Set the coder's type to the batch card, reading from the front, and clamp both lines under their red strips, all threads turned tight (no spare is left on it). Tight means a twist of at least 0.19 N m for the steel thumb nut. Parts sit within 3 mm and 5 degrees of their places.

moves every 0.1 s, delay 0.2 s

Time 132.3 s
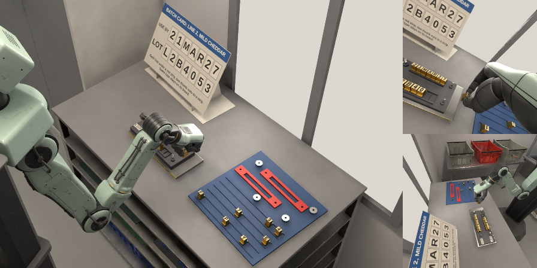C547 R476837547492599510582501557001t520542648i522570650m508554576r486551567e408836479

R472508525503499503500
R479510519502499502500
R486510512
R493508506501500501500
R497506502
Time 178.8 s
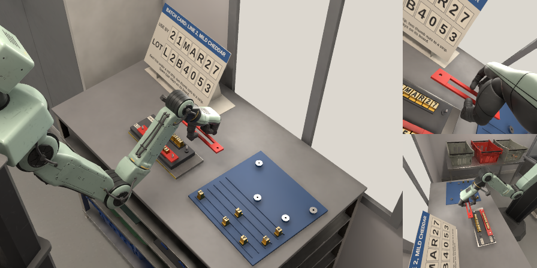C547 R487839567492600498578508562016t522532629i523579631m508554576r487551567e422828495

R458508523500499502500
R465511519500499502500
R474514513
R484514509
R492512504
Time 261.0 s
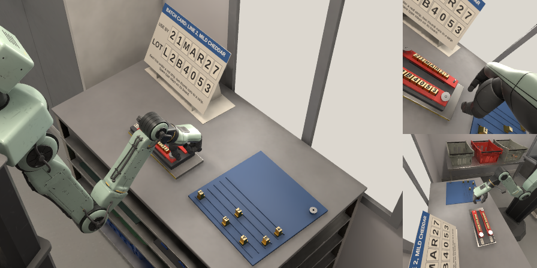C547 R486839542500600500580500560019t519530648i520582650m508553590r487548579e412835480

R550499480499507500500
R550500480499507499500
R550500480500507499500
R550499479500507499500
R550499479500506498500
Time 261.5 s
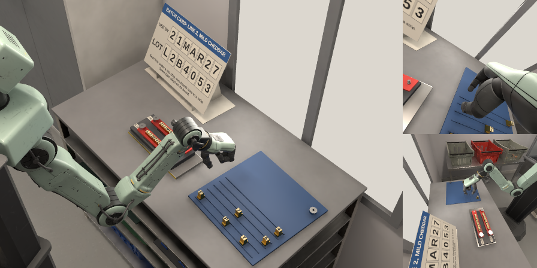C547 R513839530499600500587501550019t519529648i520582650m508553590r487548579e428830481

R550500480500506498500
R550500481500507499500
R550500481500507499500
R550500480500507499500
R550500480500507498500
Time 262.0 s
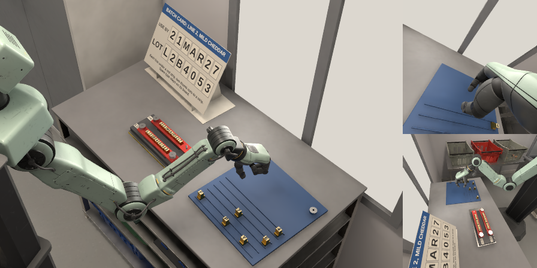C547 R541838519499600500592501538019t519529648i520582650m508553590r487548579e445821480

R550500480500506498500
R549502481500506499500
R548505481500507499500
R544508482500506498500
R538511485500505498500
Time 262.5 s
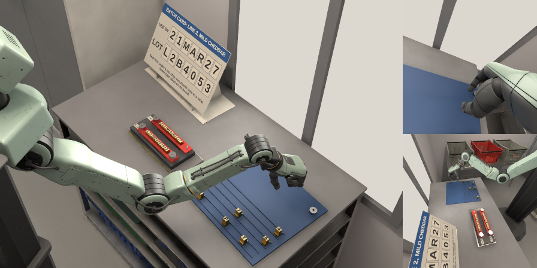C547 R568839507498600500596502527019t519529648i520582650m508553590r487548579e463806478

R533513487499505498500
R527517491499504498500
R519521494500503498500
R510519497
R504513500
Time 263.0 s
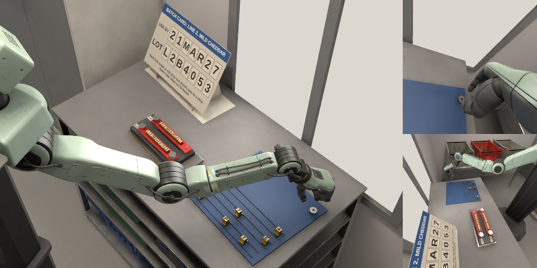C547 R587847499498600500598502519019t519529648i520582650m508553590r487548579e475791476

R501506501
hold
hold
hold
R500500501
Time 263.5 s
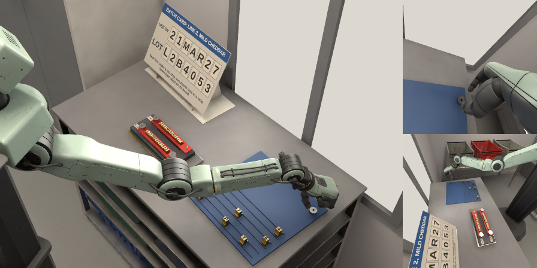C547 R589851498500600500598500518019t519529648i520582650m508553590r487548579e475791476

hold
hold
hold
R499505500
R499512500
R499517500
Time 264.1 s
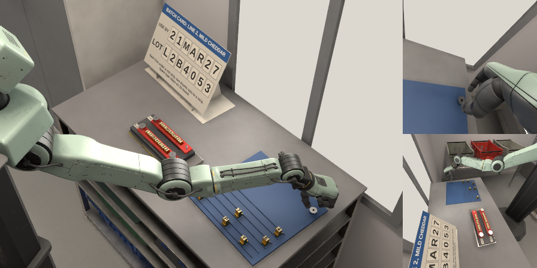C547 R589852499500600500598500518019t519529648i520582650m508553590r487548579e475791476

R500517500
R500515500
R499511500
hold
hold
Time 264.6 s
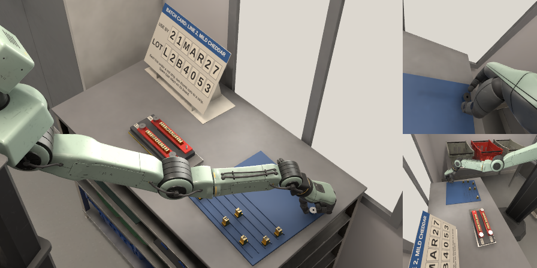C547 R589860499500600500598500518019t519529648i520582650m508553590r487548579e476790476

R500500500
hold
Rt500501500i500499500
Rt500505500i500496500
hold
Rt500504500i501496500
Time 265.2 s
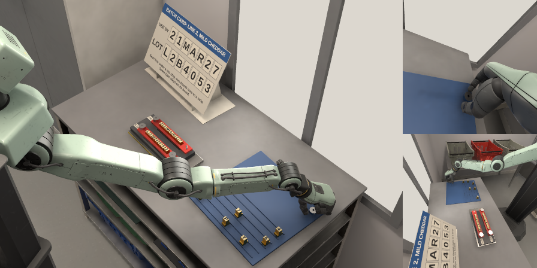C547 R589861499500600500598500518018t519530648i520582650m508553590r487548579e476790476

Rt500503500i501496500
Rt500503500i500496500
Rt500503500i500496500
Rt499500500i499500500
Rt500504499i500496499m500500499r500500499
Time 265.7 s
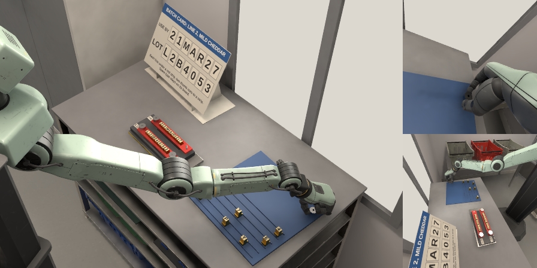C547 R589861499500600500598500518010t519535649i521576650m508553590r487548579e476790476

Rt501508498i501493498m500499496r500500497
R500499500t501509497i501491497r500500496
R500493500t501509498m500500496r500500496
R500485500t501509498i502491498m500500496r500500497
R497472502m500500496r500500497
R493463504500499500500i501491498m500500496r500501497
R485466508500498500500
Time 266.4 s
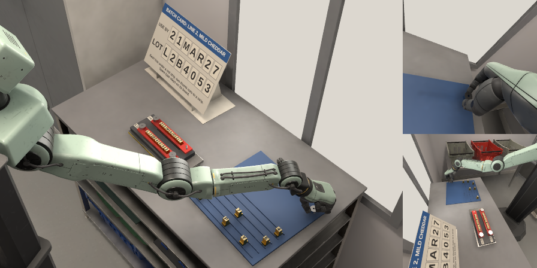C547 R588856499500600500598500518008t520537648i521575650m508552584r487548574e474792476

R478473512500497500500m500500496r500501497
R472479516500496501500
R465483521500494501500m500500497r500501497
R459489524500494501500m500501498
R455494526500494501500
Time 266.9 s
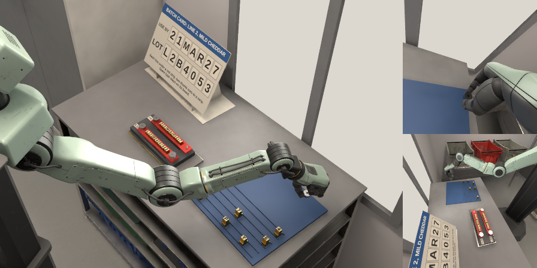C547 R578840505501600500597499523008t520537648i521575650m508552578r487550570e465804478

R453497528500493502500m500501499r500502499
R452499528500493502500
R453500527500493501500
R453501528500493501500
R452501528500493502500
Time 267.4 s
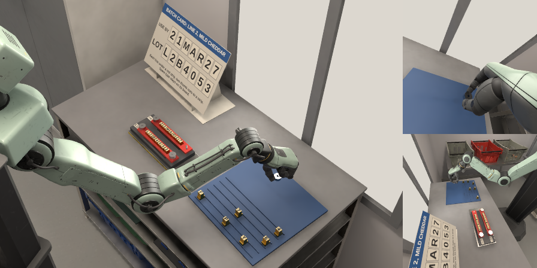C547 R553838519501600500594499534009t520537648i521575650m509554576r487552567e449818482

R452501528500493502500
R452500528500493501500
R452500528500493501500
R452501528500493501500
R452501528500493501500
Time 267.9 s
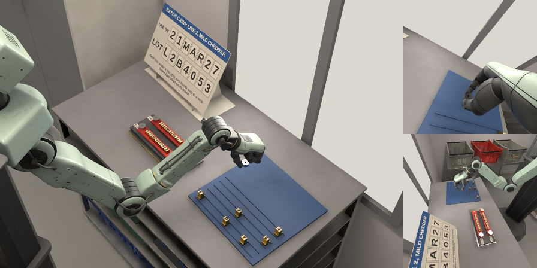C547 R524838536501600500588499547009t520537648i521575650m509554576r487552567e434826485

R452501528500493502500
R452501528500493502500
R453502527500493501500
R455504526500493501500
R458507524500494501500
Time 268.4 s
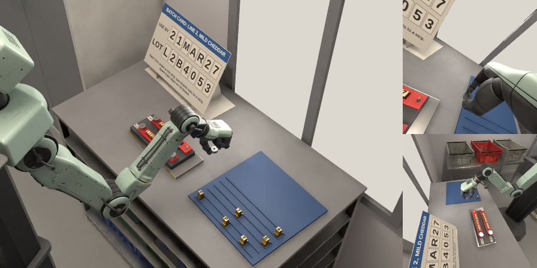C547 R501838550501600500582499557009t520537648i521575650m509554576r487552567e421831488

R466508520500495501500
R475509515500496501500
R485508509
R493508503
R498504501500499500500
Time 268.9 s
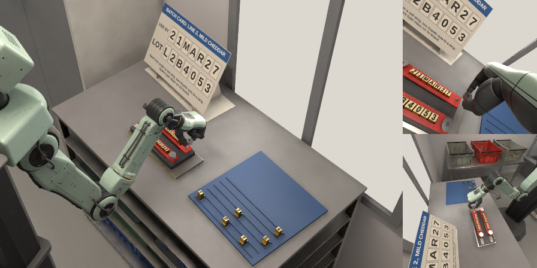C547 R482842561500600500577500564009t520537648i521575650m509554576r487552567e412834487

hold
R500500500
R500500500
hold
hold
R500500500
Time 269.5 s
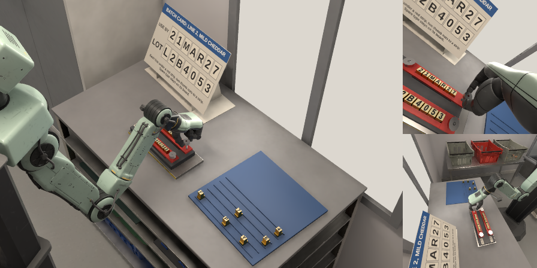C547 R481844561500600500576500565009t520537648i521575650m509554576r487552567e412834487

R500503500
R500505501
R499506501
R499505500
R500505499
R500506500
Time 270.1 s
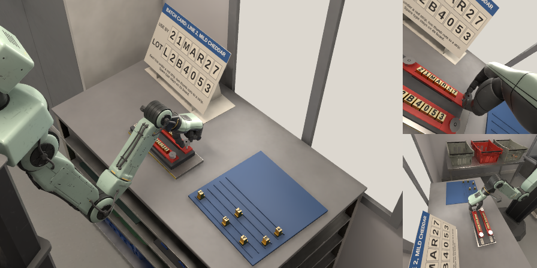C547 R481846562500600500576500565009t520537648i521575650m509554576r487552567e411834486

R500506500
R500505500
R500504500
R500503500
hold
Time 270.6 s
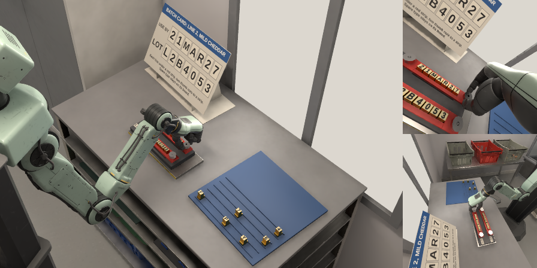C547 R481849561500600500576500565009t520537648i521575650m509554576r487552567e410835485

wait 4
Rt500505499i501495499
Rt500499500i500499500
Ri500501500
hold
Rt500499500i500501500
Ri500501500
Rt500497500i499503500
hold
Rt501499500m500499503r500498503
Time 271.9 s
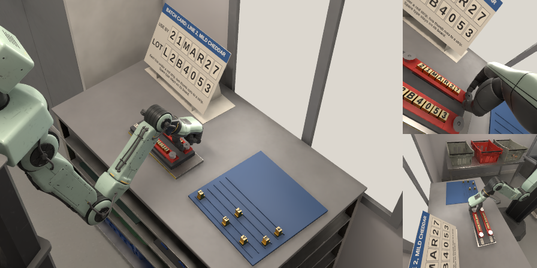C547 R481849562500600500576500565014t519533648i520579650m509554576r487552567e409835485

Ri500501500m500500505r500497507
R498500503m500497507r500497508
R493499507m499499508r500499507
R490499506t500499500m499501505r500500505
R489500500m500502504
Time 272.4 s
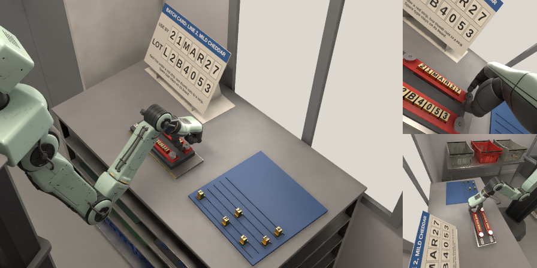C547 R479849563500600500576500565014t520533648i520580650m508551585r487549577e409835485

R493500495m500500503r500500502
R501500492m500500503
R508500489
R510500486
R509501484i499496499
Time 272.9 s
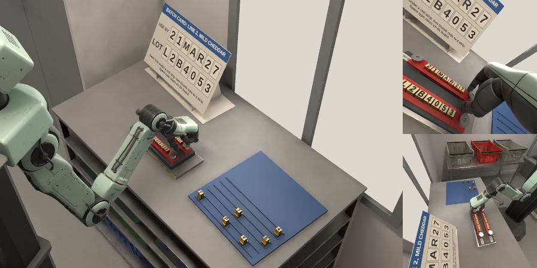C547 R478849561500600500576500565017t520532648i521584651m508553589r487549579e408836484

R507500483i500493498
R511500493i500492498
R520500511
R518500520i500500501
R503501515
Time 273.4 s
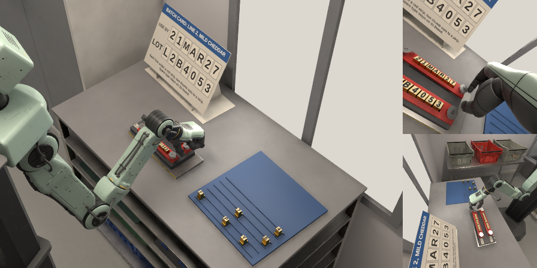C547 R485849558500600500576500565015t520532648i520578649m508553589r487549579e411835484

R490500509i500501500
R485499510t502501500
R486500512
R489500514t507505500
R489500506t506507500
